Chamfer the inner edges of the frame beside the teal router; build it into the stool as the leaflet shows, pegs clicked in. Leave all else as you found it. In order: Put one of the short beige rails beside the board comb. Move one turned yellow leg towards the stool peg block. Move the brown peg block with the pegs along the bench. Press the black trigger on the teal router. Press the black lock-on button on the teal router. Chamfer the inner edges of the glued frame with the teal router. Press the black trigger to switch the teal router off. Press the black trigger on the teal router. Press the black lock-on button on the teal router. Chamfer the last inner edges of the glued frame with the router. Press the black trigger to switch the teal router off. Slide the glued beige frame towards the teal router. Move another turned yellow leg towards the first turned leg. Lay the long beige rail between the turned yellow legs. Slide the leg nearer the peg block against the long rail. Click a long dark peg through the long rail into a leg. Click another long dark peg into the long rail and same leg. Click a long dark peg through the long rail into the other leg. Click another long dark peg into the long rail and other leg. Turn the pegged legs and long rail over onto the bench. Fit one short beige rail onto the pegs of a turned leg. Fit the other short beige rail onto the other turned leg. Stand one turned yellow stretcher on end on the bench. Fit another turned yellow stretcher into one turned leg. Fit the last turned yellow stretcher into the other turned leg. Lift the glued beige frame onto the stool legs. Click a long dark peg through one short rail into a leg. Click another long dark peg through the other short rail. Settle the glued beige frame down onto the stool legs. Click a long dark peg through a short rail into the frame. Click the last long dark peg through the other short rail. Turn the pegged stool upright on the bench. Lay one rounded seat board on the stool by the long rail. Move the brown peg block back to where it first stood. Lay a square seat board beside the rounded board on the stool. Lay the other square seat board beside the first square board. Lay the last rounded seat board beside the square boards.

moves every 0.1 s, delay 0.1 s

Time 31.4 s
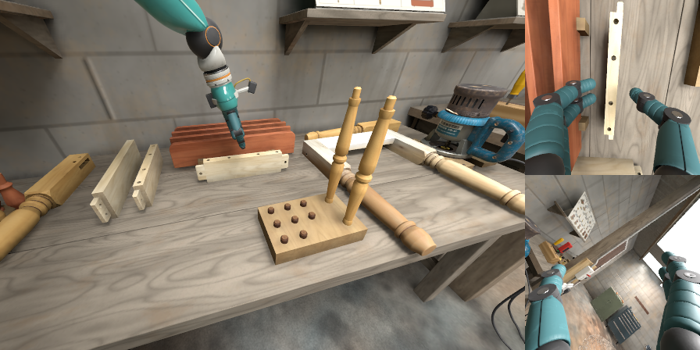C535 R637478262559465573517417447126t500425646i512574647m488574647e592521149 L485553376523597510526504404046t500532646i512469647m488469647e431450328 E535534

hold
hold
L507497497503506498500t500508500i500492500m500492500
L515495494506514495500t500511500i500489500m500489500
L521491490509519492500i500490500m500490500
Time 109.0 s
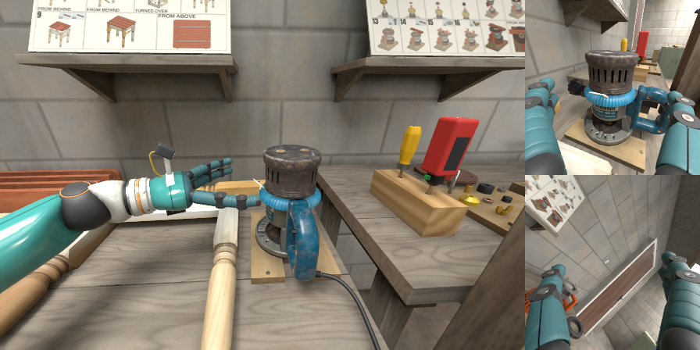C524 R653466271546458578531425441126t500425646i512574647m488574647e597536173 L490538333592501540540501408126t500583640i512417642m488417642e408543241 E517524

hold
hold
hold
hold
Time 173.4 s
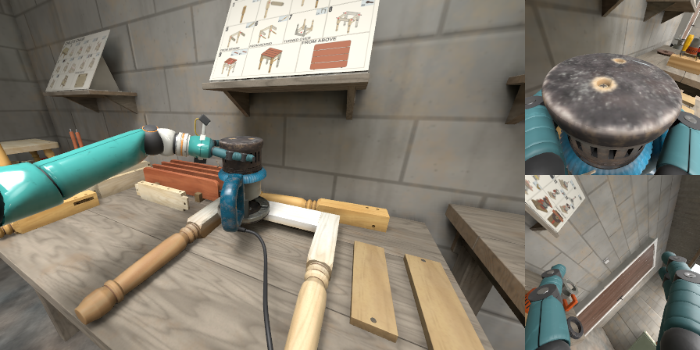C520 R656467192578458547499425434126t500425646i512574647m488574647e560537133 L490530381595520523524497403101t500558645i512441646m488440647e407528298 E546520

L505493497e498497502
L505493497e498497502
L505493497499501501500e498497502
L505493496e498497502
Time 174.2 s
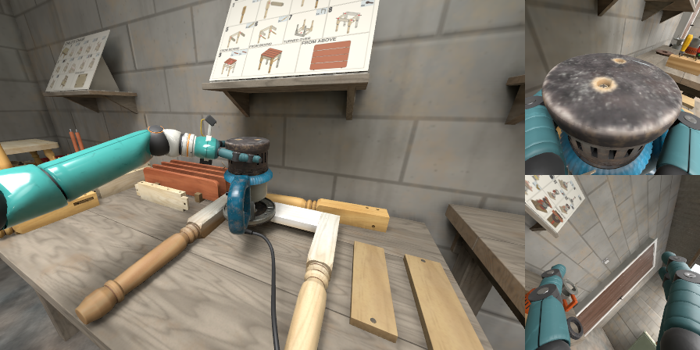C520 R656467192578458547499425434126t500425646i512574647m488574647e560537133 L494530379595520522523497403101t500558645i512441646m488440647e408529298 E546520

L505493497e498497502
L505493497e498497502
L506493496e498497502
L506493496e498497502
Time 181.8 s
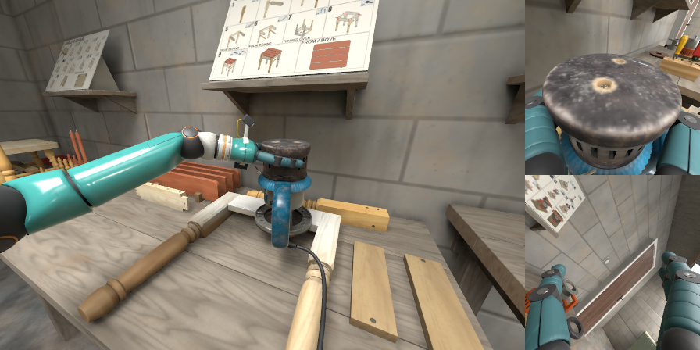C520 R656467192578458547499425434126t500425646i512574647m488574647e560537133 L518529367596520520521497402101t500558645i512441646m488440647e414531299 E546520

Le496495503
Le496496503
Le496496503
Le496496503
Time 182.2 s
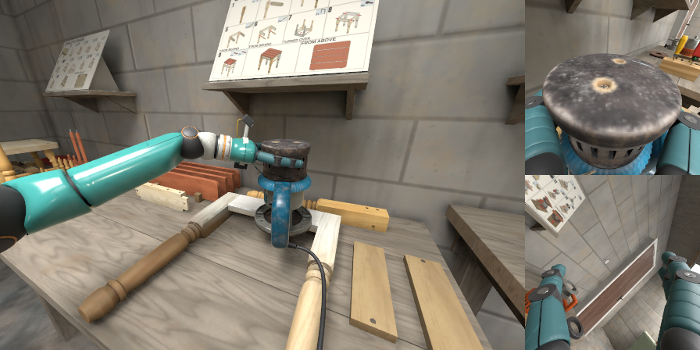C520 R656468192578458547499425434126t500425646i512574647m488574647e560537133 L518530367596520520521497402101t500558645i512441646m488440647e414531299 E546520

Le496496504
Le496496503
Le496496503
Le496496504
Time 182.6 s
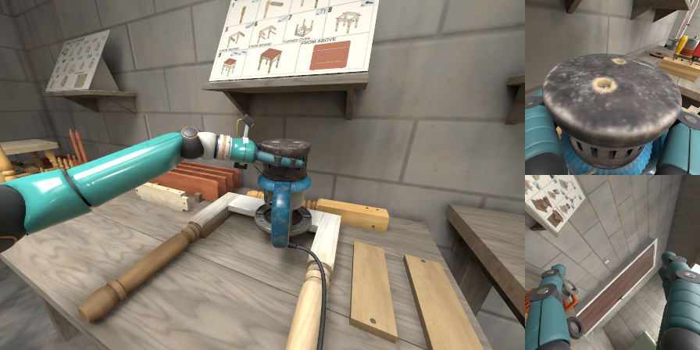C520 R656468192578458547499425434126t500425646i512574647m488574647e560537133 L518529367596520520521497402101t500558645i512441646m488440647e414531299 E546520

L499487499e496495504
L499486499e495495504
L500485499e495494505
L500484499e495493505
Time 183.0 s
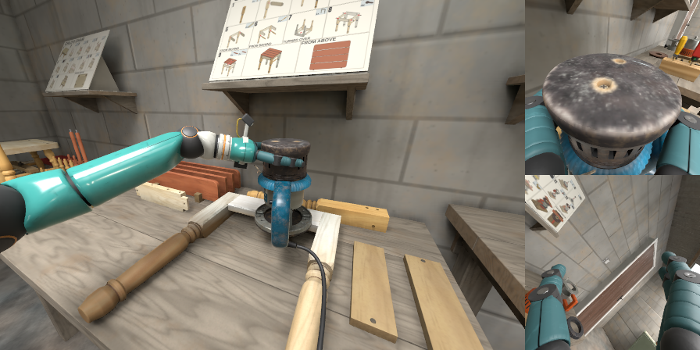C520 R656468192578458547500425434126t500425646i512574647m488574647e560537133 L518529367596520520521497402101t500558645i512441646m488440647e414531299 E546520

L500483499e495493505
L499484499e495494505
L499484500e495494505
L499483500e495493505
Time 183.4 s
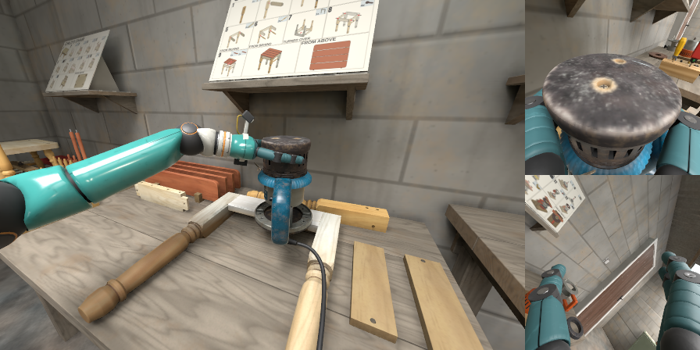C520 R656468192578458547500425434126t500425646i512574647m488574647e560537133 L518527367596520520521496402101t500558645i512441646m488440647e413530300 E546520

L500481500500499500500e495493505
L500483499e495493505
L499485499e495494505
L499485500e496494504
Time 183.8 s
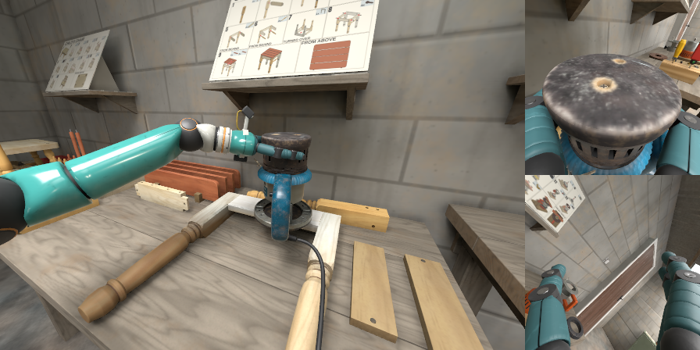C520 R656468192578458547500425434126t500425646i512574647m488574647e560537133 L518525367596520520521497402101t500558645i512441646m488440647e413529301 E546520

L499486500e496494504
Le496495504
Le497496504
Le497496503
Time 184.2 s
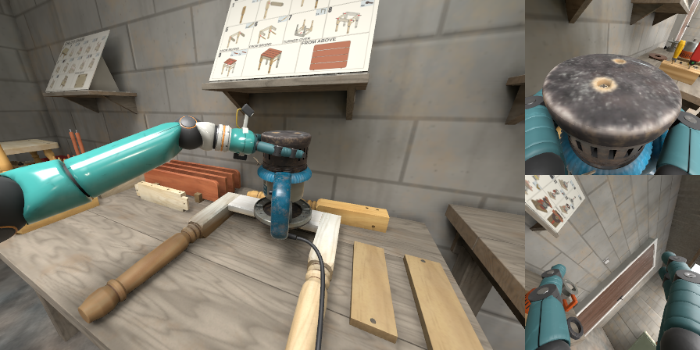C520 R656468192578458547500425434126t500425646i512574647m488574647e560537133 L518524367596520520521497402101t500558645i512441646m488440647e412529301 E546520

Le497495503
Le497495504
Le496495504
Le496495504
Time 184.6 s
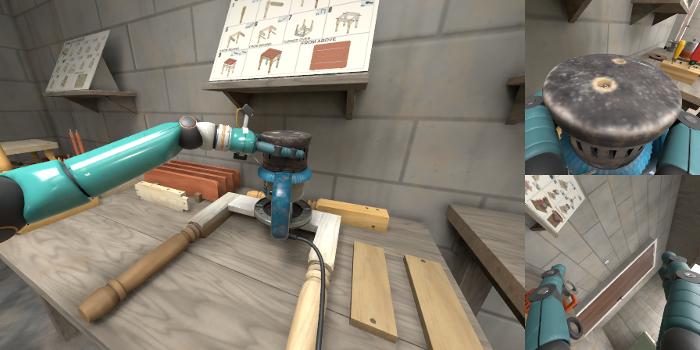C520 R656468192578458547499425434126t500425646i512574647m488574647e560537133 L518524367596520520521497402101t500558645i512441646m488440647e412529301 E546520

Le497495503
Le497495503
Le497495503
Le497495503
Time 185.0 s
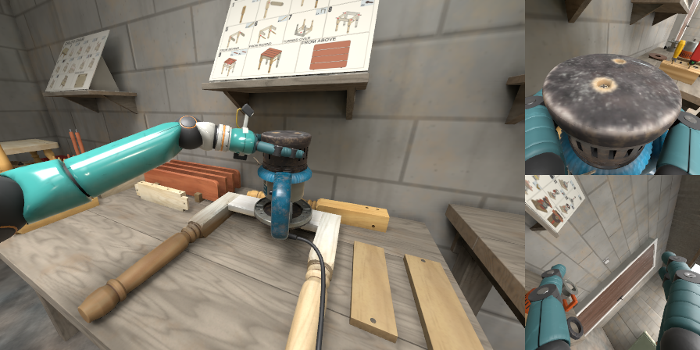C520 R656468192578458547499425434126t500425646i512574647m488574647e560537133 L518524367596520520521497402101t500558645i512441646m488440647e412529301 E546520

Le497495504
Le497496504
Le497496504
Le497495504
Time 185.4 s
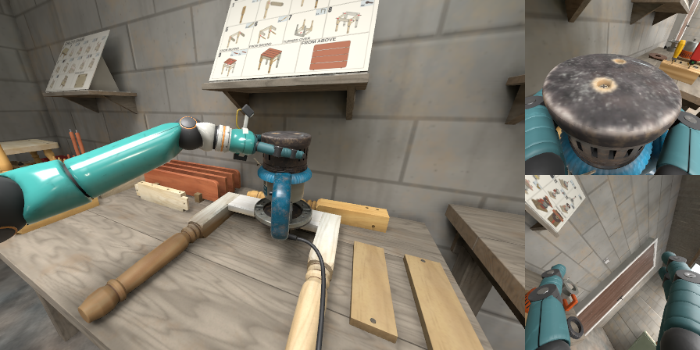C520 R656468192578458547500425434126t500425646i512574647m488574647e560537133 L518524367596520520521497402101t500558645i512441646m488440647e412529301 E546520

Le497495504
Le497495504
Le496495504
Le496495504
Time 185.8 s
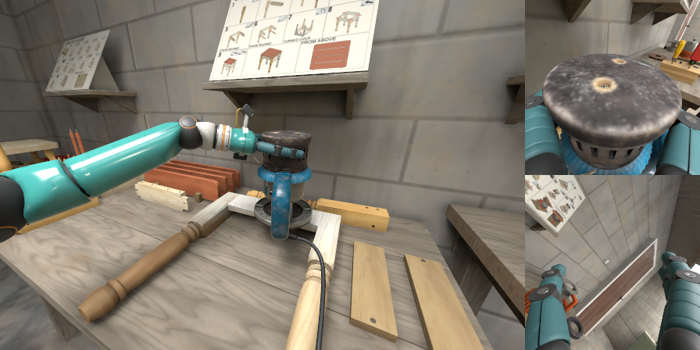C520 R656468192578458547500425434126t500425646i512574647m488574647e560537133 L518524367596520520521497402101t500558645i512441646m488440647e412529301 E546520

Le497495503
Le497495503
Le497495503
Le496495504
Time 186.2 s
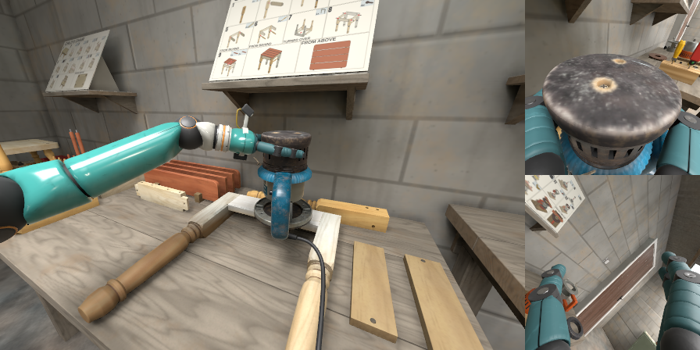C520 R656468192578458547499425434126t500425646i512574647m488574647e560537133 L518524367596520520521497402101t500558645i512441646m488440647e412529301 E546520

Le496495504
Le497495504
Le497495503
Le497495503
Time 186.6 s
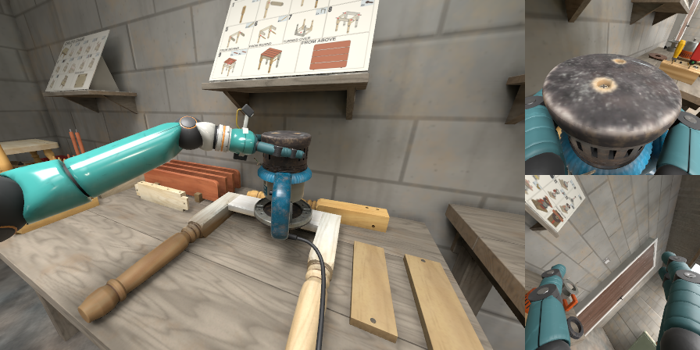C520 R656468192578458547500425434126t500425646i512574647m488574647e560537133 L518524367596520520521497402101t500558645i512441646m488440647e412529301 E546520

Le497495503
Le497495504
Le497495504
Le497495504
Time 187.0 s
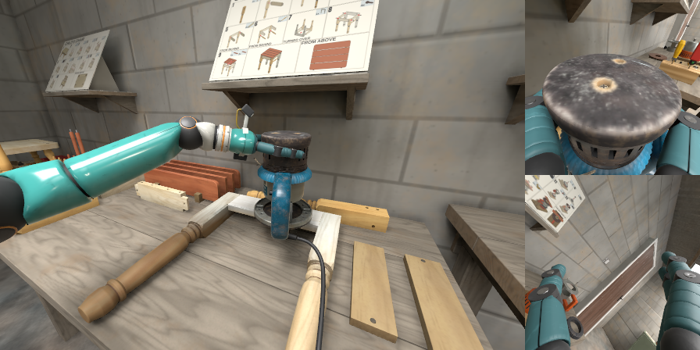C520 R656468192578458547500425434126t500425646i512574647m488574647e560537133 L518524367596520520521497402101t500558645i512441646m488440647e412529301 E546520

Le497495504
Le497495504
Le497495504
Le497495504
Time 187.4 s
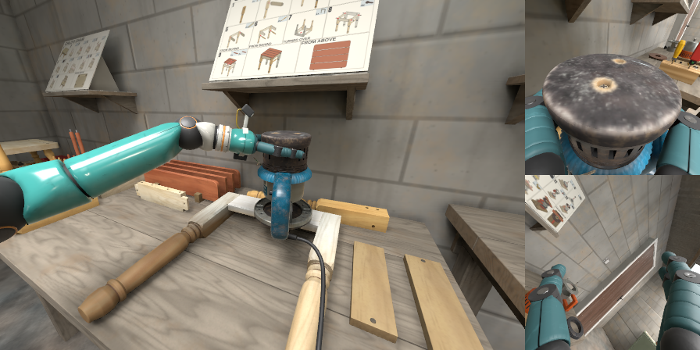C520 R656468192578458547500425434126t500425646i512574647m488574647e560537133 L518524367596520520521497402101t500558645i512441646m488440647e412529301 E546520

Le497495504
Le497495504
Le497495504
Le497495504
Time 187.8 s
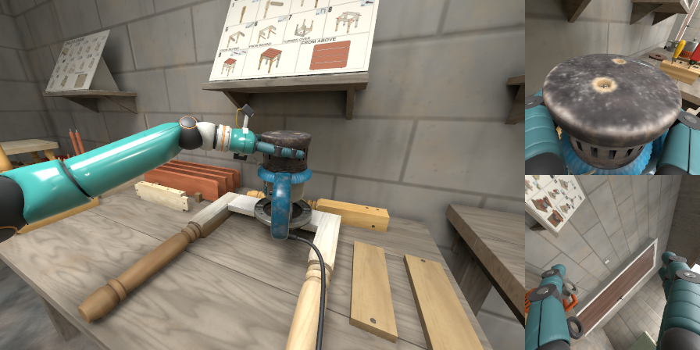C520 R656468192578458547500425434126t500425646i512574647m488574647e560537133 L518524367596520520521497402101t500558645i512441646m488440647e412529301 E546520

Le497495504
Le497495504
Le497495504
Le497495504
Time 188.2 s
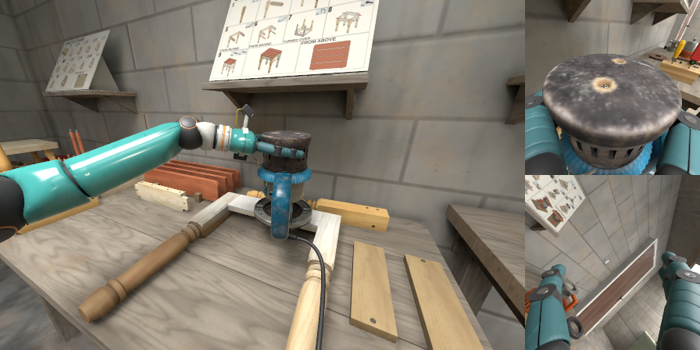C520 R656468192578458547500425434126t500425646i512574647m488574647e560537133 L518524367596520520521497402101t500558645i512441646m488440647e412529301 E546520

Le497495504
Le497495504
Le497495504
Le497495504
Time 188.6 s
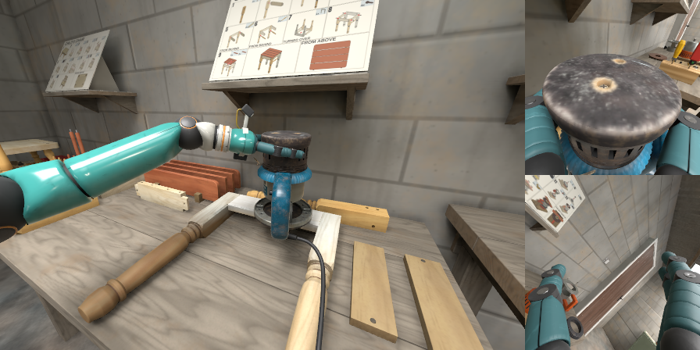C520 R656468192578458547500425434126t500425646i512574647m488574647e560537133 L518524367596520520521497402101t500558645i512441646m488440647e412529301 E546520

Le497495504
Le497495504
Le497495504
Le497495504
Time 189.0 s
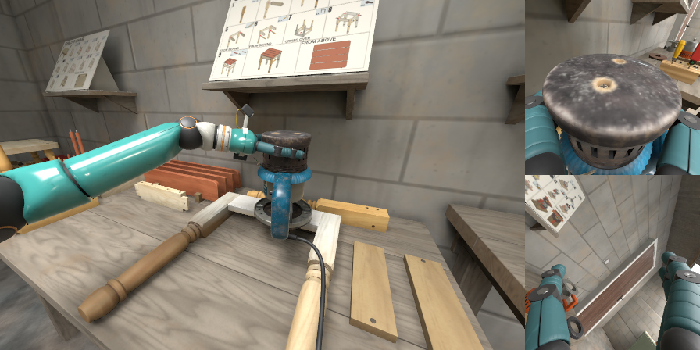C520 R656468192578458547500425434126t500425646i512574647m488574647e560537133 L518524367596520520521497402101t500558645i512441646m488440647e412529301 E546520

Le497495504
Le497495504
Le497495504
Le497495504
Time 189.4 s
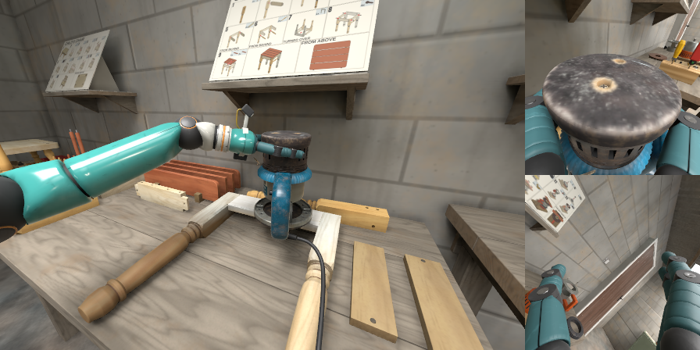C520 R656468192578458547500425434126t500425646i512574647m488574647e560537133 L518524367596520520521497402101t500558645i512441646m488440647e412529301 E546520

Le497495504
Le497495504
Le497495504
Le497495504
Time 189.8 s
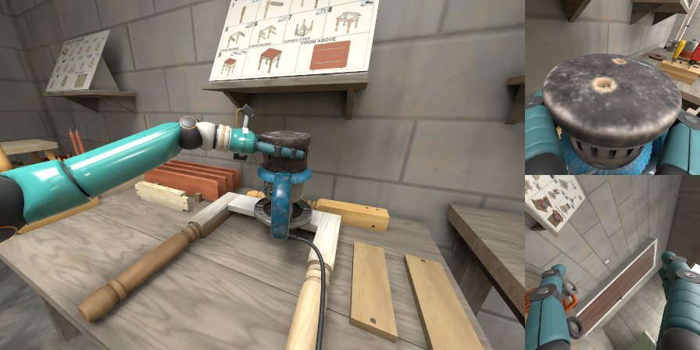C520 R656468192578458547500425434126t500425646i512574647m488574647e560537133 L518524367596520520521497402101t500558645i512441646m488440647e412529301 E546520

Le497495504
Le497495504
Le497496504
Le497496504
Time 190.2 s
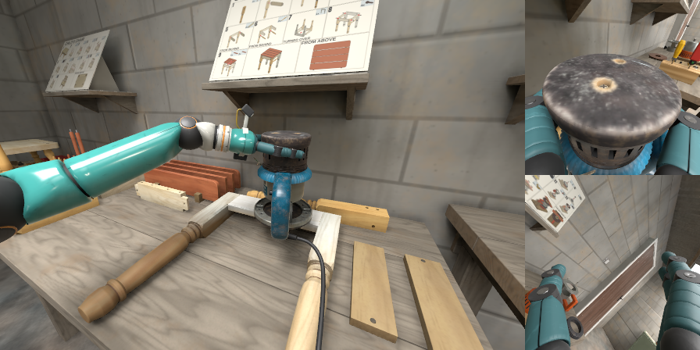C520 R656468192578458547500425434126t500425646i512574647m488574647e560537133 L518524367596520520521497402101t500558645i512441646m488440647e412529301 E546520

Le497495503
Le497494503
Le497494503
Le496495504
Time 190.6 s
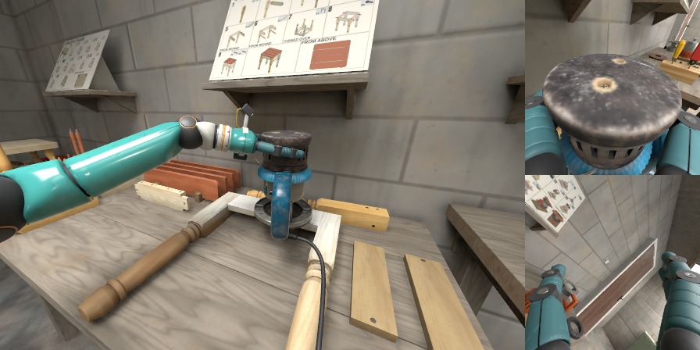C520 R656468192578458547499425434126t500425646i512574647m488574647e560537133 L518524367596520520521497402101t500558645i512441646m488440647e412529301 E546520

Le496496504
Le497496504
Le497495503
L502487498e497495504
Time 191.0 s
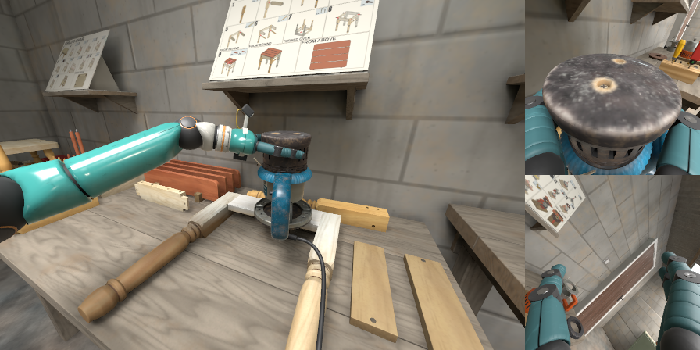C520 R656467192578458547499425434126t500425646i512574647m488574647e560537133 L518524367596520520521497402101t500558645i512441646m488440647e412529301 E546520

L505488495e498495503
L509488491499500500500e499496503
L512489488e500497504
L514490487e500498504
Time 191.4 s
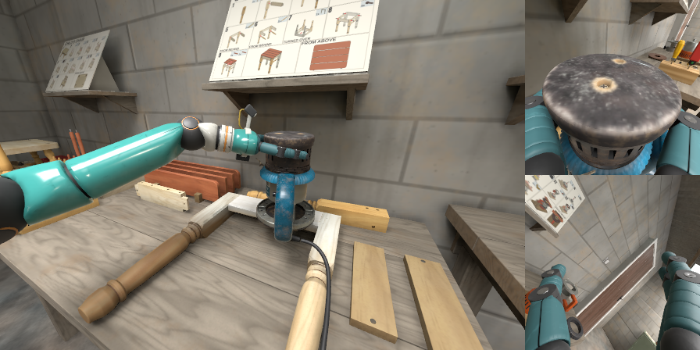C520 R656468192578458547499425434126t500425646i512574647m488574647e560538133 L520524365596520520521497402101t500558645i512441646m488440647e413529301 E546520

L515490487e501498505
L514489487499500501500e502497505
L514489487e503498504
L514488487e504499504
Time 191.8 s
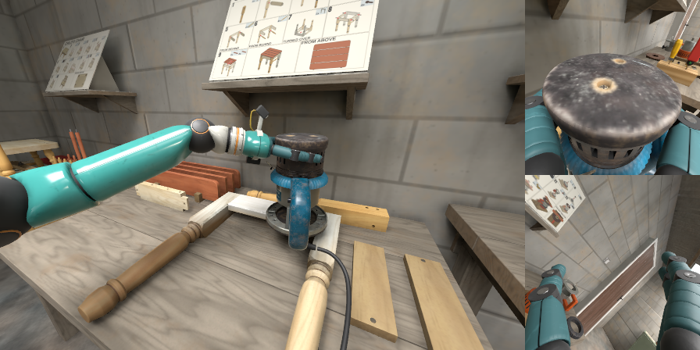C520 R656468192578458547500425434126t500425646i512574647m488574647e560537133 L527525360596521520521497402101t500558645i512441646m488440647e414530302 E546520

L514489487e504500504
L513490487e505501503
L511490489e505501502
L507491493e504501502
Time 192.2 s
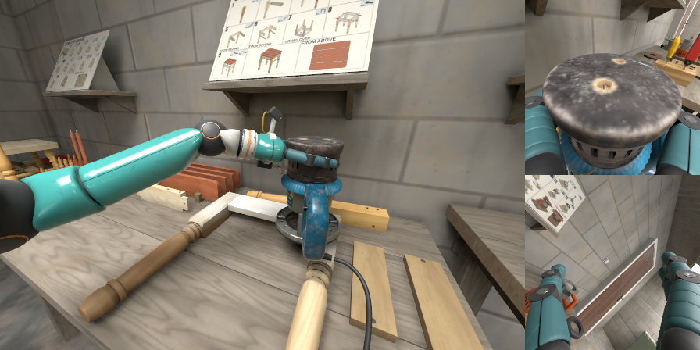C520 R656468192578458547500425434126t500425646i512574647m488574647e560537133 L533526354596521519521496402101t500558645i512441646m488440647e417531302 E546520

L503492497e502500502
L500492499e500498502
Le499497503
hold
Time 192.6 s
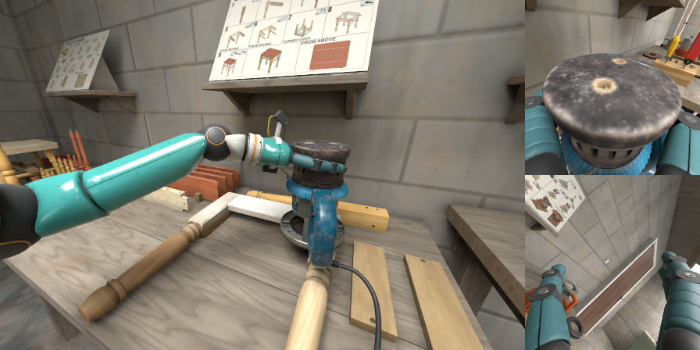C520 R656468192578458547499425434126t500425646i512574647m488574647e560537133 L535528353596521519521497402101t500558645i512441646m488440647e418532301 E546520

hold
hold
hold
hold
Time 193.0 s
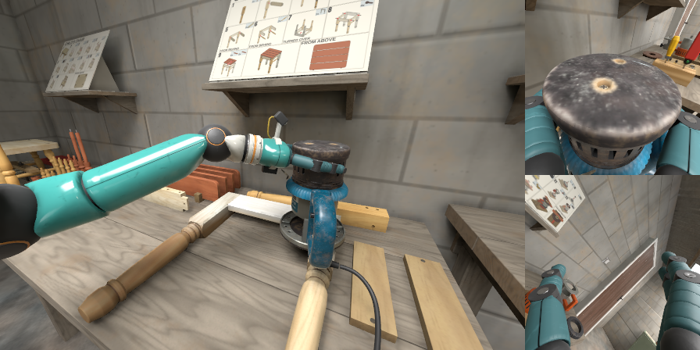C520 R656468192578458547500425434126t500425646i512574647m488574647e560537133 L535528352596521519520496402101t500558645i512441646m488440647e418532301 E546520

hold
hold
hold
hold
